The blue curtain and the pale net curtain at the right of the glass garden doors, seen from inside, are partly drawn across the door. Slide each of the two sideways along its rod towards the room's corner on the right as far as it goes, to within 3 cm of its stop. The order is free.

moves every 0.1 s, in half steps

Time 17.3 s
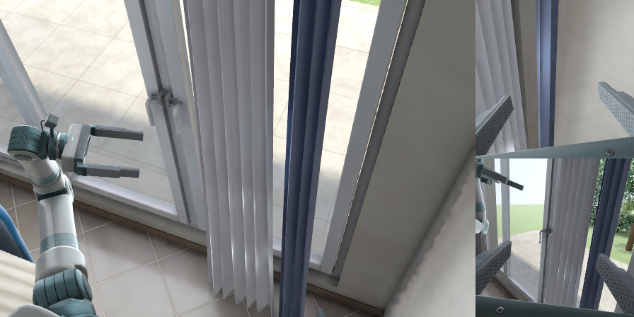C552 R519760342466509594594505533128e525831248 L434737439597524504508481402128e353802455

R498498497 L498498497500500500491
L498510504501498502500
L496528516500494504482
L496554537501490509500
L494580557499484514480
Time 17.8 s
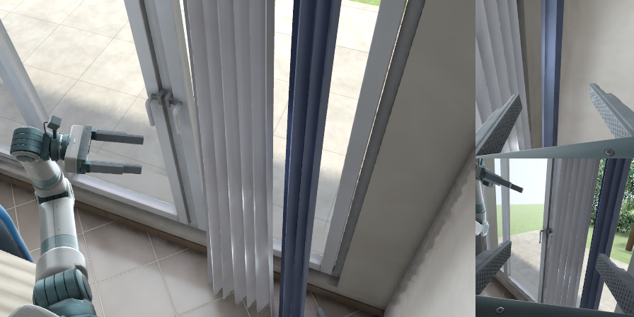C552 R519759342466509594594505533128e525830248 L433742443596526507512482402086e353805454

L493602571499480519500
L493614580499478522480
L494622582500476523500
L495624584498474524479e475564452
L495626584499472526500e465554451
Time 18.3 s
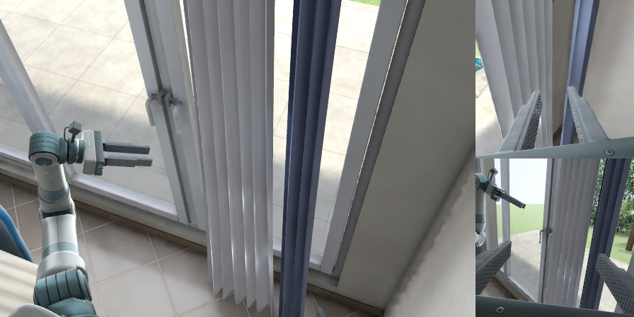C552 R519760342466509594594505533128e525830248 L433765459589540520529484406040e353819447

L495626584497470527480e460546451
L495626584497468527500
L497626583497468527480
L500626583497468527500
L502626582496466528500
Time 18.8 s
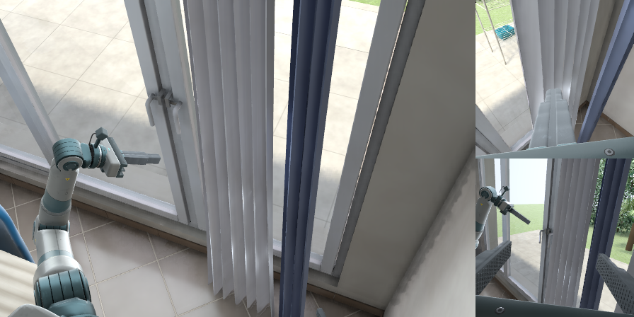C552 R519759342466509594594505533128e525830248 L433791477575556536550488414000e347828438

L503626581497466530500
L504624579495464531500
L504620574496464528500
L504610567495466526500
L505596557497470523500
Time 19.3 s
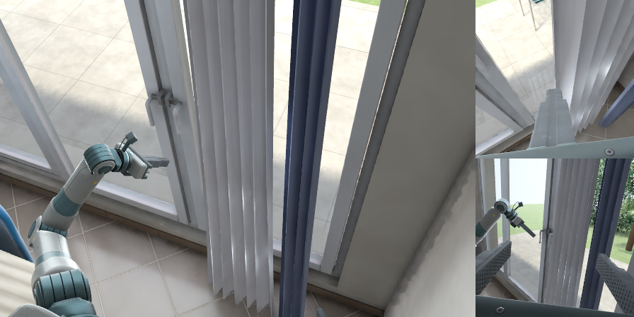C552 R519760342466509594594505533128e525830248 L434815492553570548570497428000e344829436

L505578548498474520500
L505560536498480517500
L502540524498486513500
L501524513500490507500
hold
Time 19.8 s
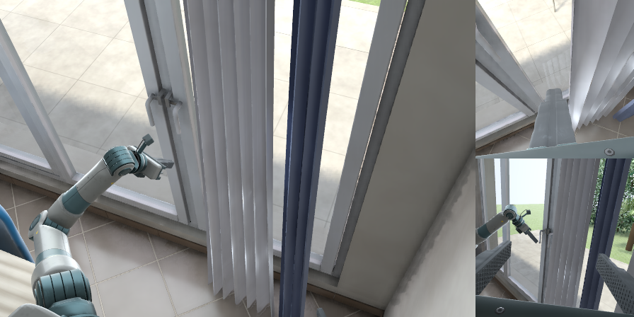C552 R519760342466509594594505533128e525830248 L435826499539576552578503437000e346827438

hold
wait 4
L500494496
hold
hold
L498496497
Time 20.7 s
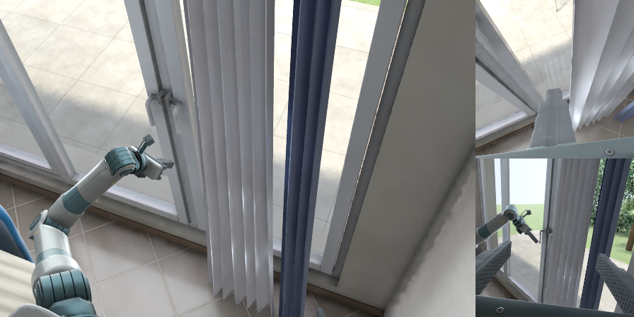C552 R519759342466509594594505533128e525830248 L435826499539575553578503438000e346827438

L498496497
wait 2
L508496518500504500500
L520496539500508500500
L543498563499514498500
L564498569501516497500
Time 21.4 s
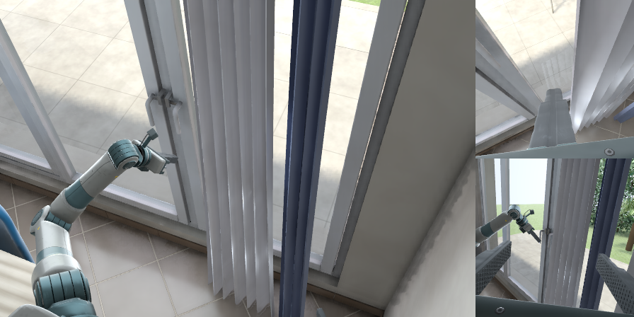C552 R519759342466509594594505533128e525830248 L439826505541576550575503434000e347824441

L580498553501516497500
L590496524501516497500
L599494491502518496500
L608494467502518496500
L620494451502520496500
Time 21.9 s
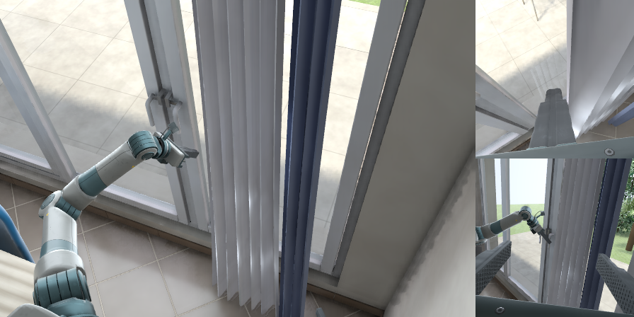C552 R519759342466509594594505533128e525830248 L457826508548575546567502426000e355817449

L628496446501522497500
L633496443501522497500
L632496441501524497500
L634496440500524496500
L636496439500524496500
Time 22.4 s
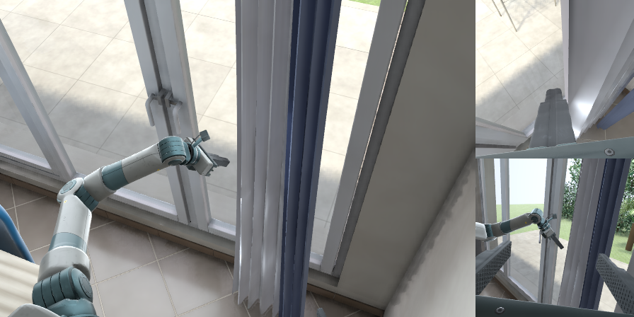C552 R519760342466509594594505533128e525830248 L484826498555574538556502417000e369811456

L641496436500524496500
L645496434500526496500
L648496432500526496500
L646496433500526496500e638532482
L635496438500524496500e629528478
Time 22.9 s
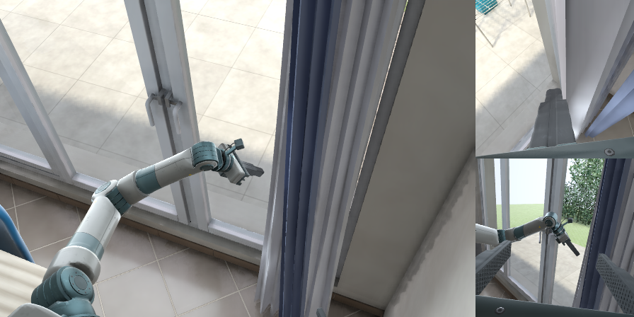C552 R519759342466509594594505533128e525830248 L512826486561574529542501409000e394815457

L621496441498522497500
L601496451498518497500
L582496457498516497500
L560496468
L541496476501508497500
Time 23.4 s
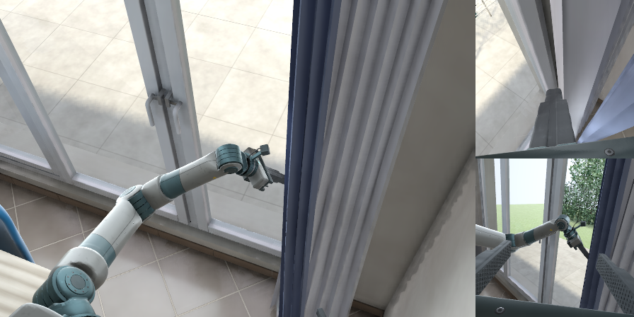C552 R519760342466509594594505533128e525830248 L530826479565573522532500405000e412818453

L524498481
L514498487499504498500
hold
L510498489
L514498487
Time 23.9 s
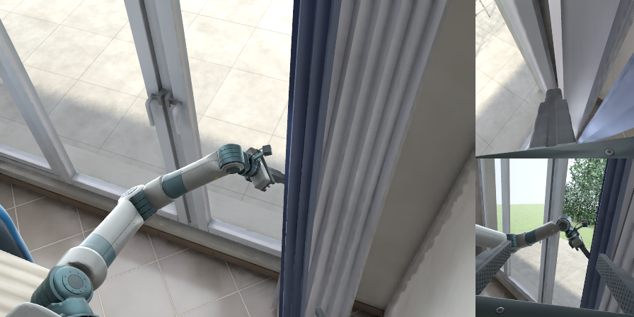C552 R518759342466509594594505533128e524830248 L531826479564573521531500405000e414817453

hold
L502498483
L483498475
L460498456
L436498426
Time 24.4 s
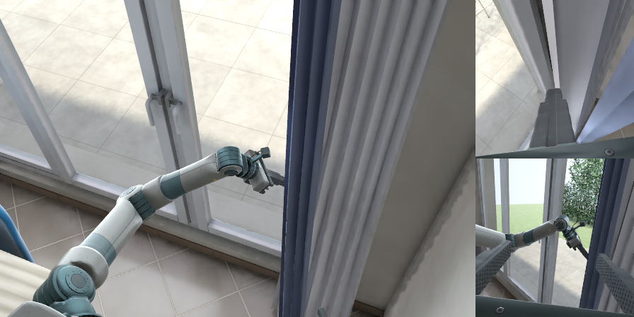C552 R520760342467509594594506533128e524830247 L529826475565573521530500405000e412818453

L433496409499504498500
L453496400
L488500408
L526502422
L562502436e582520471
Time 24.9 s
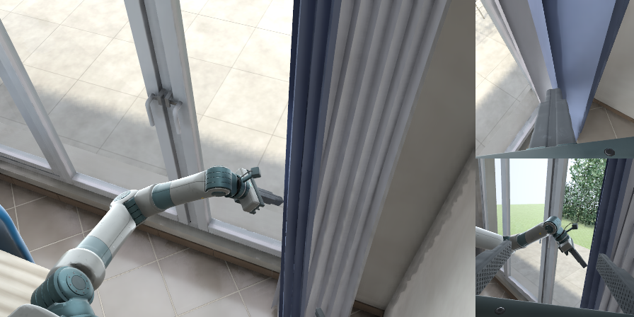C552 R518759342466509594594505533128e525830248 L524826458566572520530500404000e407822452

L590500443e604516465
R502498492 L612498437500504500500e621510457
L625498436e629504451
L633496434
L636496435499504498500
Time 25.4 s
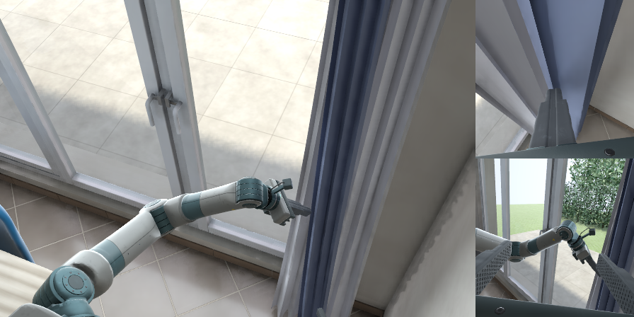C552 R519759342466509594594505533128e525830248 L547826448566573520529500404000e429823444

R498500497 L635496438499504498500
L635496438
L628496442499504498500
L617498446
L600498453
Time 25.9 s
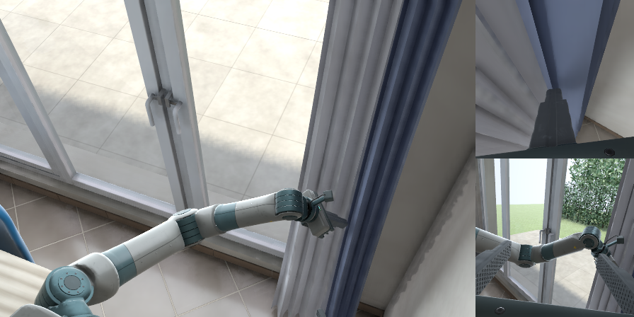C552 R519760342466509594594505533128e525830248 L572826437566573519527500404000e452819433

L582498462
L562498471
L545498478499502498500
L529498486
L517498490
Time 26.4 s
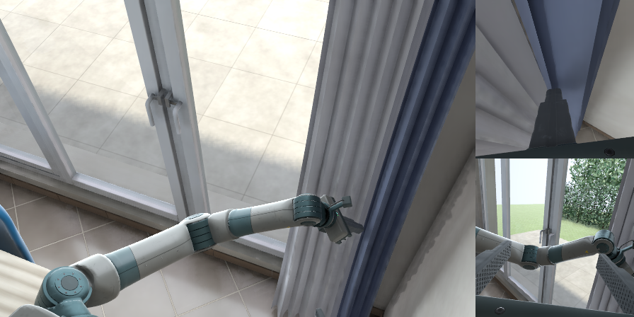C552 R518759342466509594594505533128e525830248 L581826433566573518527500404000e461815427

hold
hold
hold
hold
L505492476
L491486461
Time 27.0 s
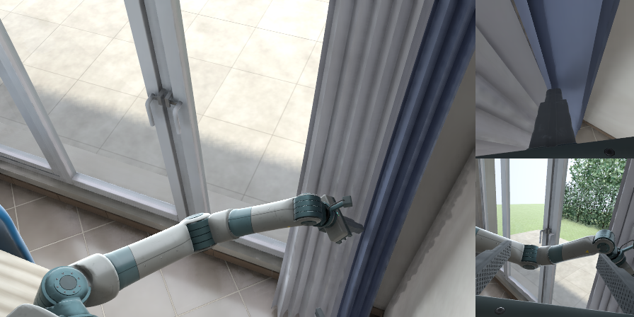C552 R518759342466509594594505533128e524830248 L581826433565574519527500404000e462814426

L468476433e489526493
L444466400500504496540
L432458382498504497540e487520501
L430458388499502498540e488500512
L437466412500500500540e493484520
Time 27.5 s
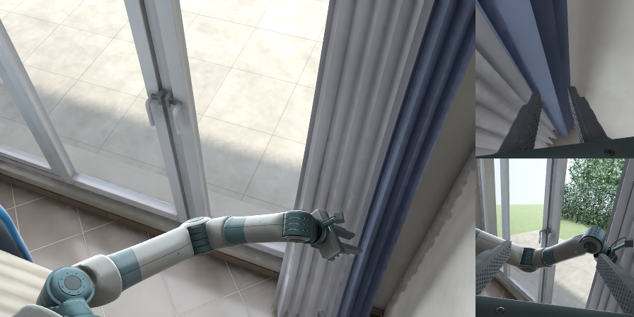C552 R519760340467509594594505533128e525831247 L574820416567572518526500404040e460818426

L448476431498500501540e495474524
L462484450498500501540e498474520
L473488465498500501540e498476517
L482492478498502501520
L491494484
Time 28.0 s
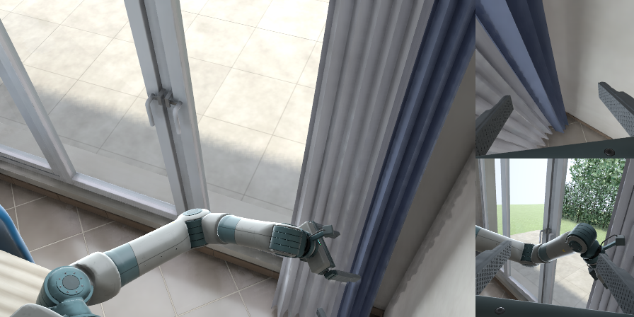C552 R519760342466509594594505534128e524830248 L566817407567572518527499404128e459814430

hold
hold
hold
hold
hold
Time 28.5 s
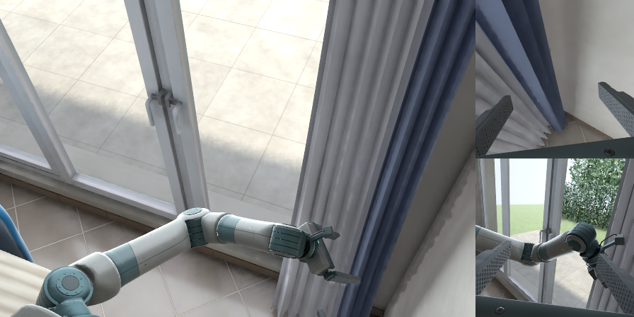C552 R519760342466509594594505533128e524830248 L566817406567572517526499403128e459813430

hold
hold
hold
hold
hold
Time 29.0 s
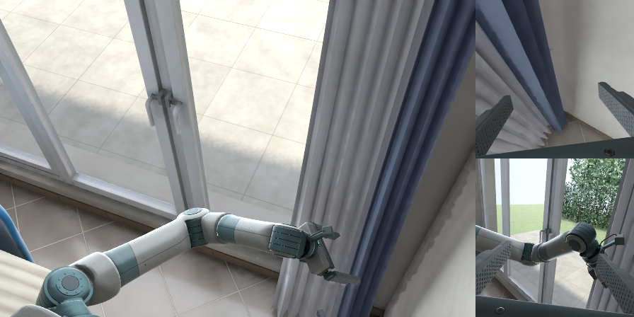C552 R519760341466509594594505533128e524830248 L566817406567572517526499403128e459813430

hold
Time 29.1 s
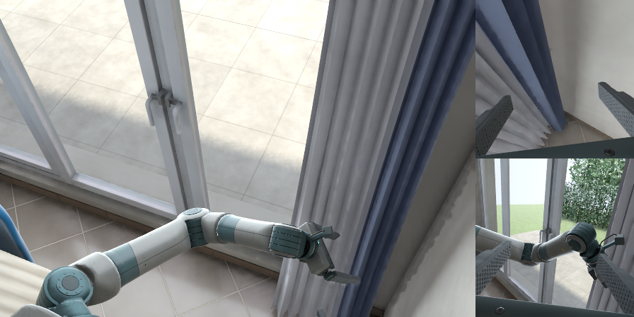C552 R519760342466509594594505533128e524830248 L566817406567572517526499403128e459813430

hold
hold
hold
hold
hold
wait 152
done
